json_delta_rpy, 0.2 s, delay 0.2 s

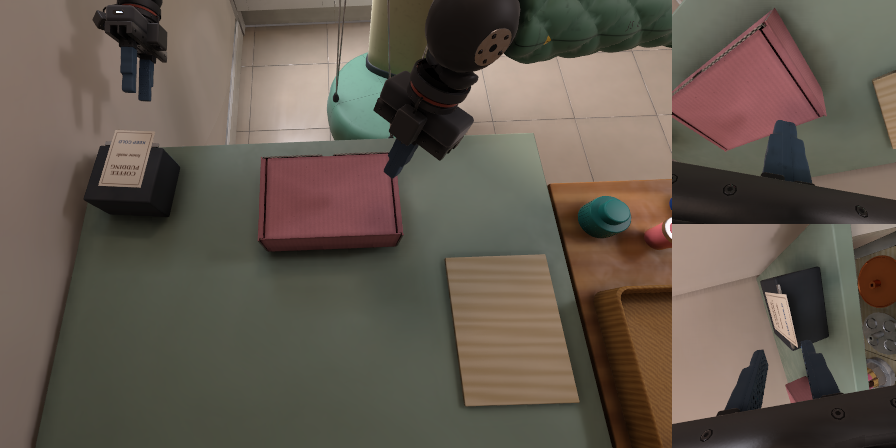R 791 -277 112, 88 33 -34, -32 -11 -94, 36. L 785 206 161, 35 -13 -93, 35 94 0, 0. Base. Camera 1041 234 624, -29 -15 -95, -40 92 -2

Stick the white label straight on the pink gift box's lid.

{"right": {"position": {"x": 0.1, "y": 0.7, "z": 0.1}}, "left": {"position": {"x": 0.1, "y": 0.8, "z": -0.3}}}
